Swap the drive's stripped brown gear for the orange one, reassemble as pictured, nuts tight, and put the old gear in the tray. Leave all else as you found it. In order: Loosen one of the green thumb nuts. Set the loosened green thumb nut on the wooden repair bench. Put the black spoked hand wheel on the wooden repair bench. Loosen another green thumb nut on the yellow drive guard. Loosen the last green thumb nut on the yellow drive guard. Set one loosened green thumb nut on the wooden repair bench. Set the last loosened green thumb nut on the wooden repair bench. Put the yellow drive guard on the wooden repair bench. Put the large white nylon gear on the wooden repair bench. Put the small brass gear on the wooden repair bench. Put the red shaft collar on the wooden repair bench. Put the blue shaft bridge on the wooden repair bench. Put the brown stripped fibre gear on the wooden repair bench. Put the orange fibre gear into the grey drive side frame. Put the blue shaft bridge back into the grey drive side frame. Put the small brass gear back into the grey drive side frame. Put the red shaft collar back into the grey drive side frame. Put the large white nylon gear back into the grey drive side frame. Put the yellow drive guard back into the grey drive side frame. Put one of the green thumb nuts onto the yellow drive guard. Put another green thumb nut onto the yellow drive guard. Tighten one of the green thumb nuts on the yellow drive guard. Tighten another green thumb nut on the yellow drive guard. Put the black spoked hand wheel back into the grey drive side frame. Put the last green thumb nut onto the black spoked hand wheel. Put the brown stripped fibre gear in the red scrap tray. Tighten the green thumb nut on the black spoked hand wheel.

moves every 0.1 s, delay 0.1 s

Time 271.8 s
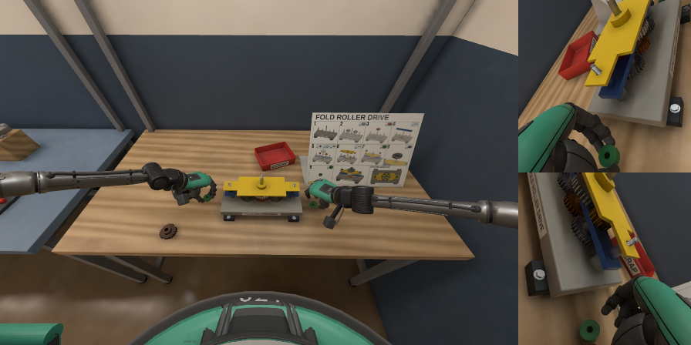C548 R555642343511597521436490576025t515519624i515574626m506543575r490540566l479539560e620549270 L452639344500600500429500429020t515472624i524438625m506438625r490457556l478458551e388542277 E500547

R499508500500503500500
R500506500
hold
hold
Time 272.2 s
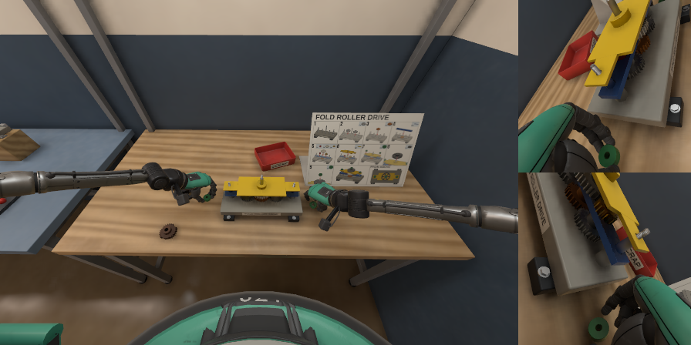C548 R555645342512597521439491579025t515519624i515574626m506543575r490540566l479539560e619552270 L452639344500600500429500429020t515472624i524438625m506438625r490457556l478458551e388542277 E500547

hold
Rt500505500i500495500
hold
Rt500505500i500495500
Rt500504500i500495500
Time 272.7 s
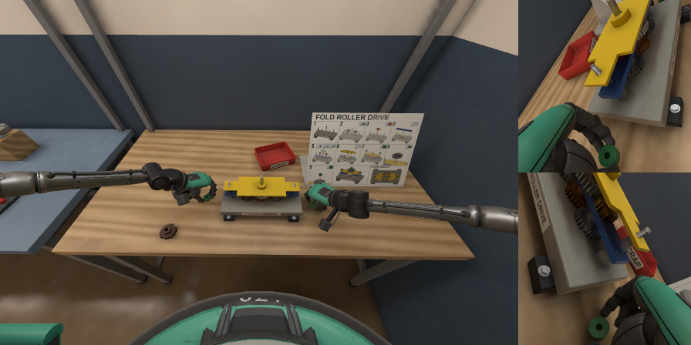C548 R555646342512597521439491579019t515523624i515571626m506543575r490540566l479539560e619552270 L452639344500600500429500429020t515472624i524438625m506438625r490457556l478458551e388542277 E500547

Rt500504500i500495500
Rt500504500i500494500
Rt500504500i500494500 Lt503482495
Rt500503499i500495499l500500499
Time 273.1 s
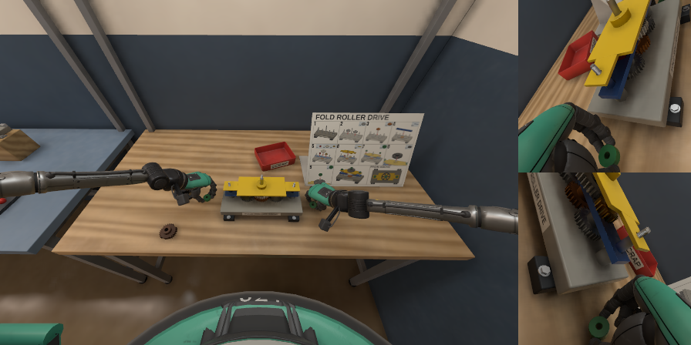C548 R555646342512597521439491579014t515526625i515566626m506543575r490540566l479539560e619552270 L452639344500600500429500429020t515472624i524438625m506438625r490457556l478458551e388542277 E500547

Rt500510498i501490497m500500497r500500498l500500498
Rt501516495i502484494r500500497l501500497
Rt501518495m500500497
R500498500t502519495i503483495m500500497r500500497l501500497
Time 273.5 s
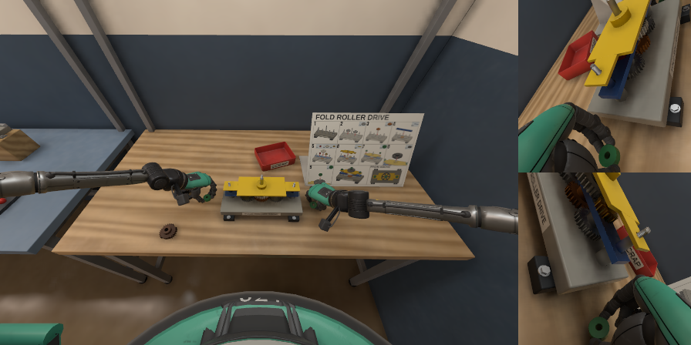C548 R555646342512597521439491579012t515527624i515564625m506543572r490540564l479539558e619552270 L452639344500600500429500429020t515472624i524437625m506438625r490457556l478458551e388542277 E500547

R500494500m500500497r500500497
R500489500t501518495m500500497l500500498
R500484500m500500497r500500497l500500498
R499480499
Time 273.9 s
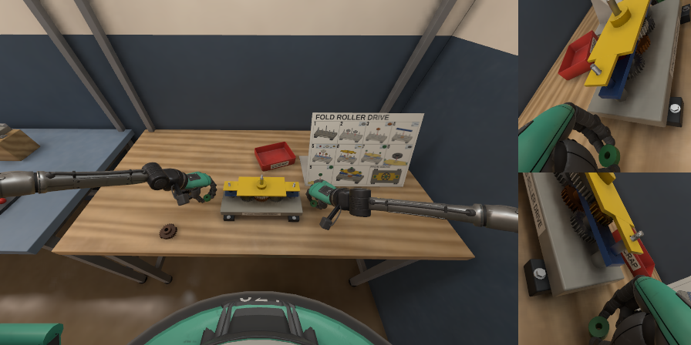C548 R555642343512597521439490579011t515528624i516564626m506544569r491540561l479540555e619551270 L452639344500600500429500429020t515472624i524437625m506438625r490457556l478458551e388542277 E500547

R500482500m500500497r500500497l500501498
hold
R500498500m500500497r500501498l500501498
hold
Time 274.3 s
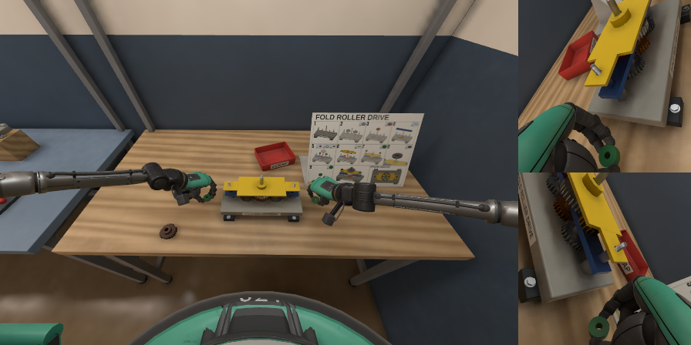C548 R555637342512597521439491579011t515528624i516564626m506544566r491540558l479540553e621548269 L452639344500600500429500429020t515472624i524437625m506438625r490457556l478458551e388542277 E500547

hold
R500492500m500501498r499501499l500501499 L501491500500502500500
R500483500500501500500 L502482500500504499500
R500476500499502502500e505487495 L504473500500506499500
R500474500497504506500t502518495r500502499e504487495 L508469500499508500500
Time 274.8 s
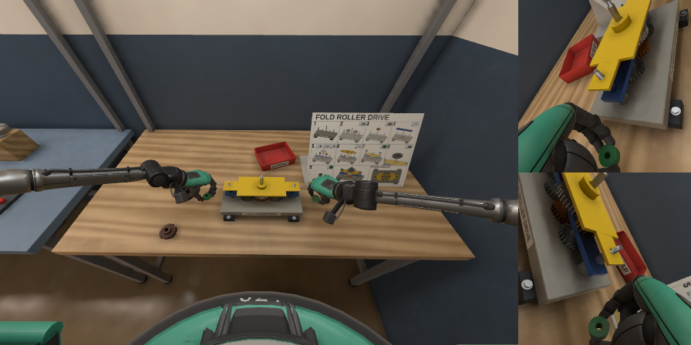C548 R555634342512597521439490579012t515528624i516564626m506544563r490541557l478542551e622546268 L452635344500600500427500431020t515472624i524437625m506438625r490457556l478458551e387541276 E500547

R499474502495508510500e505487494 L513463501499509500500
R496476503492511513500 L517460502499510499500
R493476504491512515500 L521462502498511499500
R490476504492512516500 L526468503498511499500
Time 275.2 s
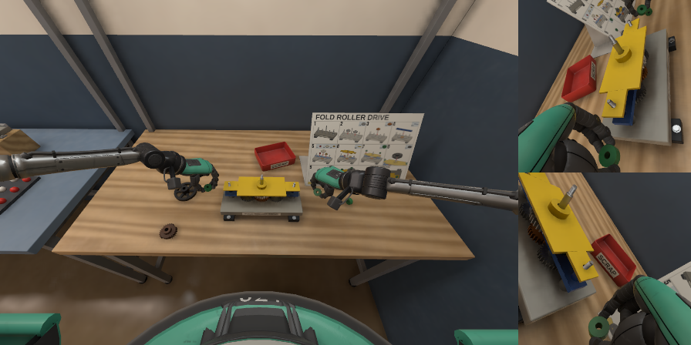C548 R554623343501599513449489585012t515528624i516565626m506545562r490543556l478542551e624541266 L457621345501600500419500441020t515472624i524437625m506438625r490457556l478458551e387536276 E500547

R488478504492512516500 L530480503499510500500e513494517
R487480504491513516500 L531492503499509500500e517496521
R485484505491513516500 L527498502499507500500
R482490505491512515500 L522500502500505499500
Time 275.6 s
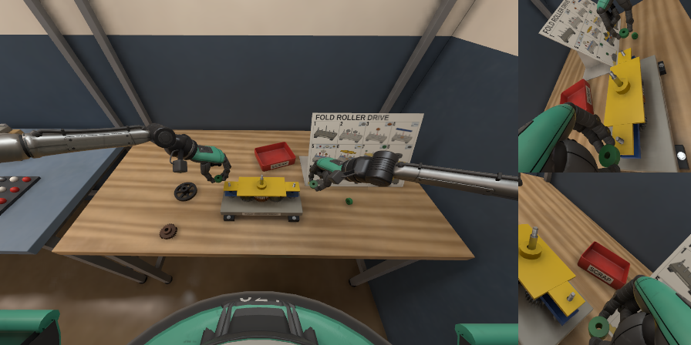C548 R548614344479598503468490594012t515528624i516565626m506545562r490543556l478542551e624539265 L469611346501600498411500454020t515472624i524437625m506438625r490457556l478458551e391534282 E500547

R479493505492512515500 L512499502
R477498504492512515500 L504500500
R479500504493511514500 L500500499500500500500
R482500504494509512500
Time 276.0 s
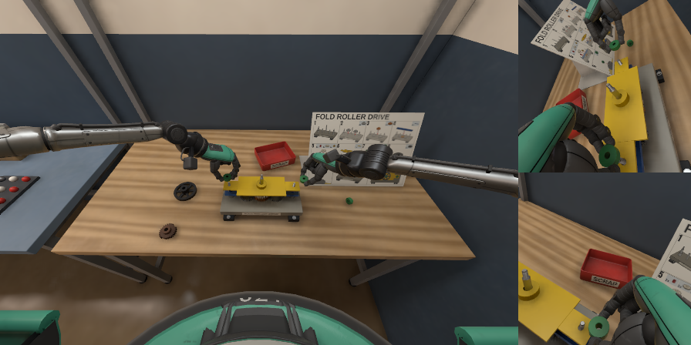C548 R539610345458590496486497599012t515528624i516565626m506545562r490543556l478542551e622541268 L475611346501600498409500458020t515472624i524437625m506438625r490457556l478458551e395534285 E500547

R490500502497505507500
hold
hold
R500500500500500500500
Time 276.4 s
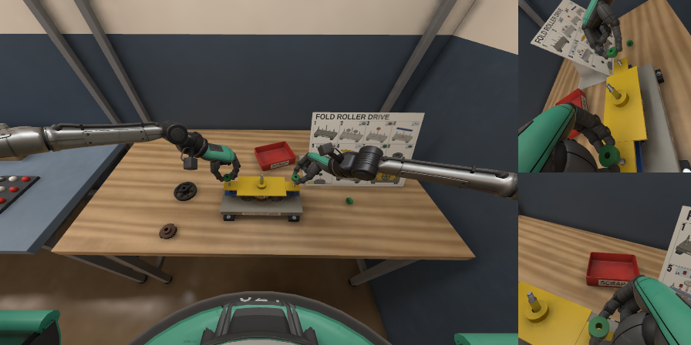C548 R534610346447585496495502600012t515528624i516565626m506545562r490543556l478542551e621543270 L475611346501600497409500458020t515472624i524437625m506438625r490457556l478458551e395534285 E500547

hold
R500501500
R500503499 L500503500
R500506499501500499500 L500506500
R500507499 L501508501
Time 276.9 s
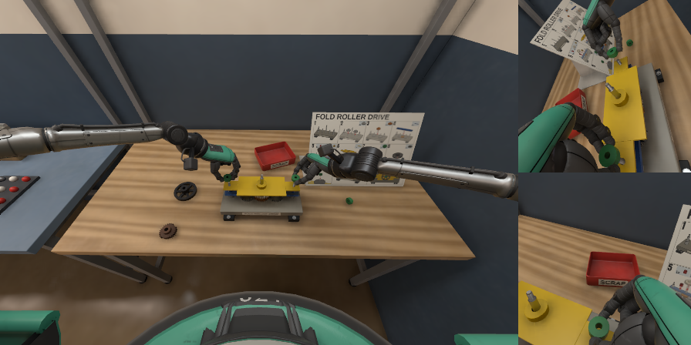C548 R534611346447585496495502600012t515528624i516565626m506545562r490543556l478542551e621543271 L475612346501600497409500458020t515472624i524437625m506438625r490457556l478458551e395534285 E500547

R500507499502500500500 L501507501501500500500
R500507499 L500506501
R501507499e499500501 L500506500
R500505500 L500506500
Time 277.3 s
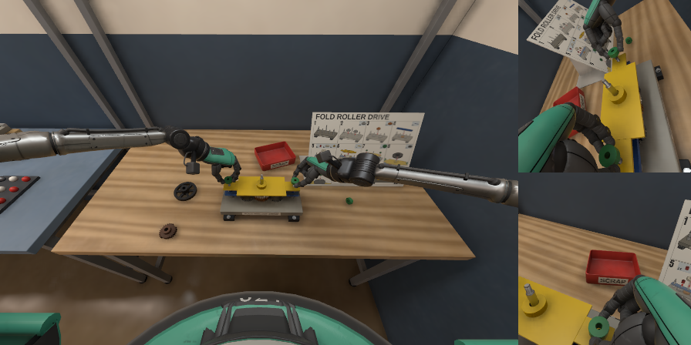C548 R534615346448585497495500600012t515528624i516565626m506545562r490543556l478542551e620545270 L475615347501600498409500458020t515472624i524437625m506438625r490457556l478458551e395536286 E500547

R500504500 L500505500
R500506500 L499505500
R500506499 L500504500
hold
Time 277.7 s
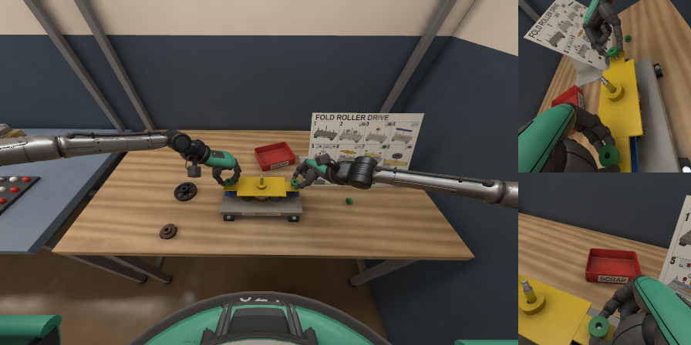C548 R534617346448585497495500600012t516528624i516565626m506545562r490543556l478542551e620545271 L475618347501600498409500458020t515472624i524437625m506438625r490457556l478458551e396537286 E500547

L500501499
hold
hold
Rt501512497i501486496
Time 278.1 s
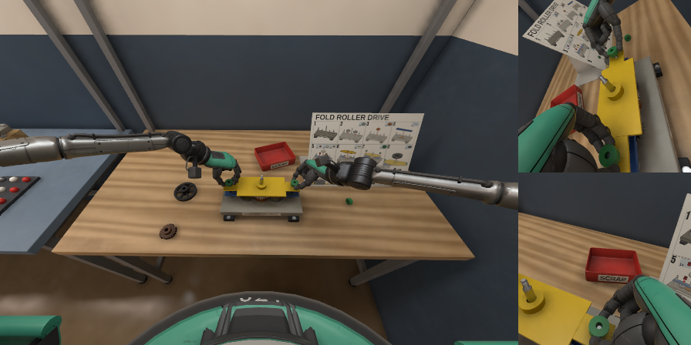C548 R534617346448585497495500600011t516529624i516565626m506545562r490543556l478542551e620546271 L475619347501600498409500458020t515472624i524437625m506438625r490457556l478458551e396537286 E500547

R500500499t500504499i500495499
Rt500499500i500501500
Rt500499500i501501500
Rt500498500i501501500
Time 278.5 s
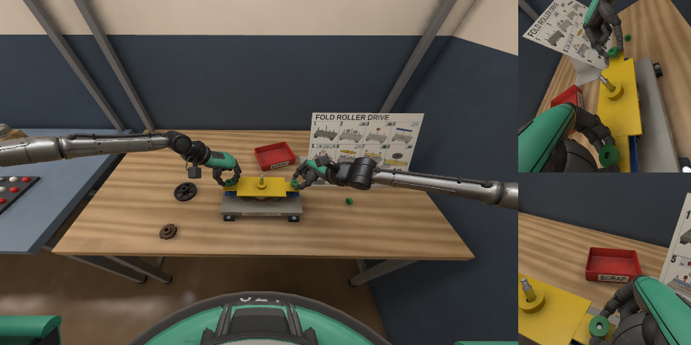C548 R534618346448585497495500600014t515527624i515568626m506545562r490543556l478542551e620546271 L475619347501600498409500458020t515472624i524437625m506438625r490457556l478458551e396537286 E500547

Rt500497500i500501500
Rt500494500i500505499m500500502r500499501l500499501
Rt500490500i500511499m500499506r500499502l500500503
Ri500509499m500498507r500498506l500499503
Rm500499507r500499504l501498506
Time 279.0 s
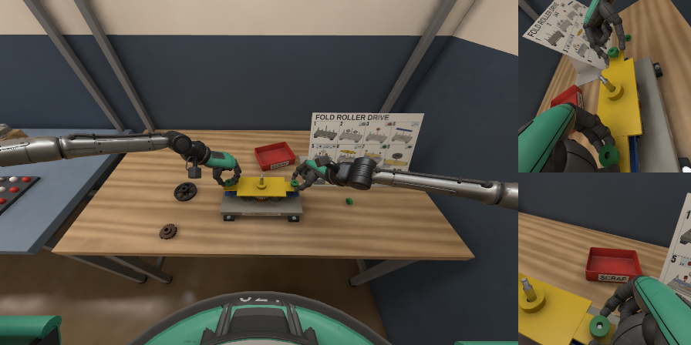C548 R534618346448585497495500600022t515522624i516573626m506544564r490542557l478541552e620546271 L475619347501600498409500458020t515472624i524437625m506438625r490457556l478458551e396537286 E500547

Rm500500506r500497504
Ri500499500r500498503l500500503
R500499500500499499500r500499503l500500502
R500495500502494497500m500500501l500500502
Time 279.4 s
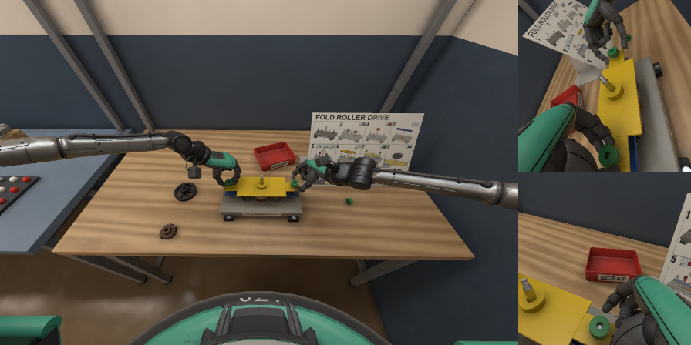C548 R534618346448585497495500600029t515516624i516578625m506543573r490539562l479539558e620546271 L475619347501600498409500458020t515472624i524437625m506438625r490457556l478458551e396537286 E500547

R499491500504488494500m500500501
R499490500506481491500r500501501
R498492501507476489500i499500500r500501501
R498493501507474489500r500501501
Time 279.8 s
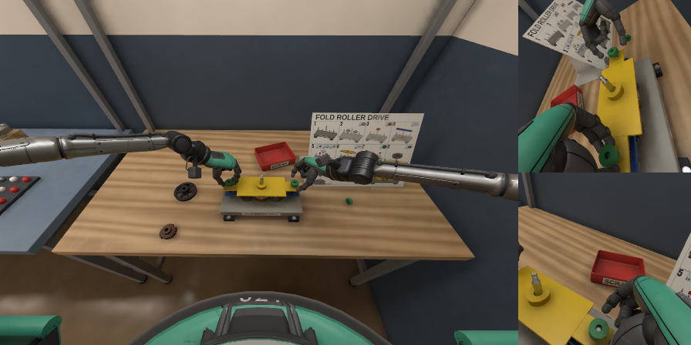C548 R534615346455589494478496598029t515516624i516577625m506543574r490539564l478539559e619542273 L475619347501600498409500458020t515472624i524437625m506438625r490457556l478458551e396537287 E500547

R497493500508474489500r500500501
R497493499508474488500
R498494499508474488500
R497493499508473488500
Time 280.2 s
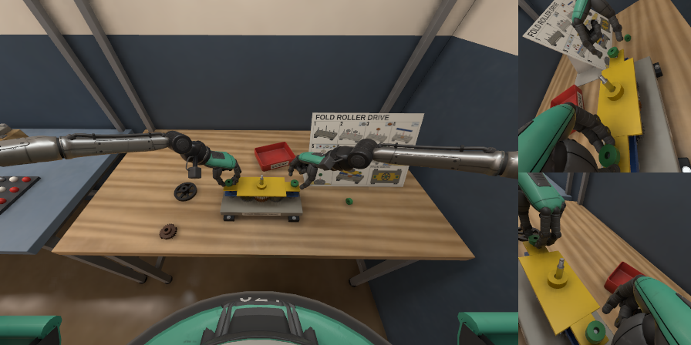C548 R534613346474596491444492582029t515516624i515577625m506543574r490540566l478539560e617536278 L475619347501600498409500458020t515472624i524437625m506438625r490457556l478458551e396537286 E500547

R497494499507473488500
R496494499507474488500
R497495499507476489500e492497510
R498497499505484493500e494496507
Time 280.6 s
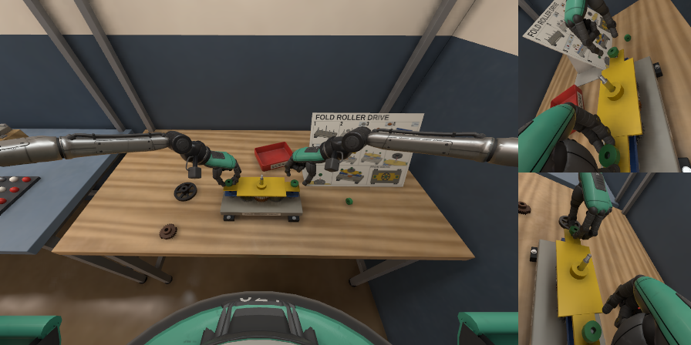C548 R533611346494600496416497555029t515516624i515577625m506543574r490540566l478539560e614535282 L475619347501600498409500458020t515472624i524437625m506438625r490457556l478458551e396537286 E500547

hold
hold
hold
Lt501482495
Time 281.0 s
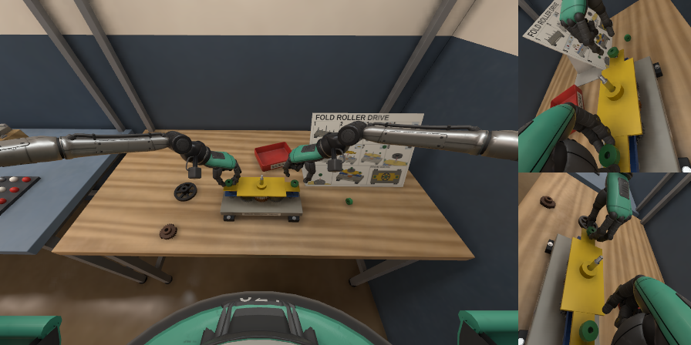C548 R533610346501600500409501542029t515516624i515577625m506543574r490540566l478539560e612534283 L475619347501600498409500458020t515472624i524437625m506438625r490457556l478458551e396538286 E500547

hold
Rt500499500i500502501m500500501
Rt500493501i502509502m499501512
Rt500483501i505519501m498514534
Rt500476500i506523499m499544548
Rt500478498i506519497m501558538
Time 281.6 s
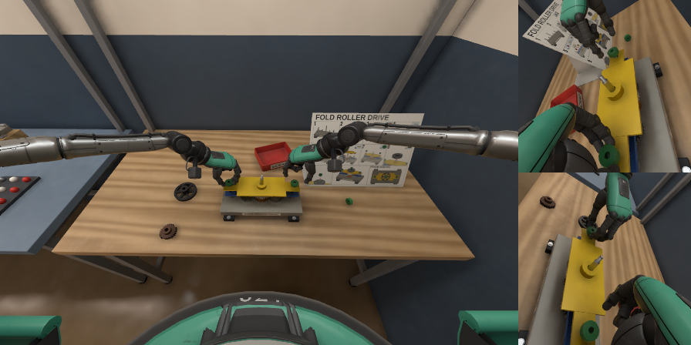C548 R533610346500600500409500542041t515509625i517587627m506544588r490540566l478539560e612534283 L475619347501600498409500458020t515472624i524437625m506438625r490457556l478458551e396538287 E500547

Ri505511498m502549518
Rm502527502
hold
Rm500503499
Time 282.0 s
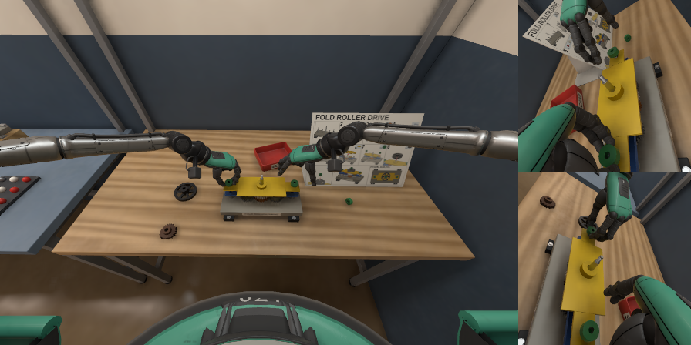C548 R533610346500600500409500542096t515488623i523605625m506603626r490540566l478539560e612534283 L475619347501600498409500458020t515472624i524437625m506438625r490457556l478458551e396538287 E500547

hold
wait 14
R499503500t500510501i500491501m500495500
R499506500t500515501i500485501m500489500
R499508499t500515501i500485501m500488500
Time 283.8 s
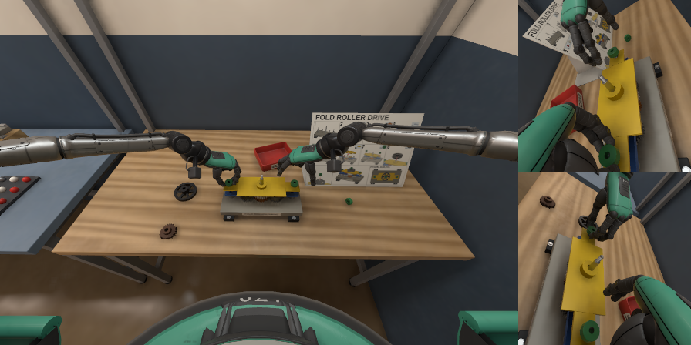C548 R533611346500600500409500542094t515493624i524601625m506604625r490540566l478539560e612534284 L475619347501600498409500458020t515472624i524437625m506437625r490457556l478458551e396538287 E500547

R499507499t500513500i500487500m500488500
R499507500t500513500i500487500m500488500
R500506500t500514500i500488500m500488500
R500506500t500513500i500488500m500488500
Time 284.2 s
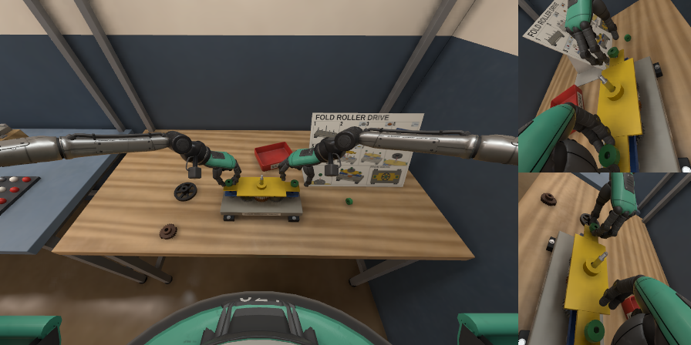C548 R533614346500600500409501542060t515510624i524582625m506588625r490540566l478539560e611536284 L475619347501600498409500458020t515472624i524437625m506438625r490457556l478458551e396537287 E500547

R500505500t500504500i500495500m500488500
R499504499t500502500i500495500m500495500
R499503499t500502500i500498500m500495500
R499503499t500499500i500499500m500499500
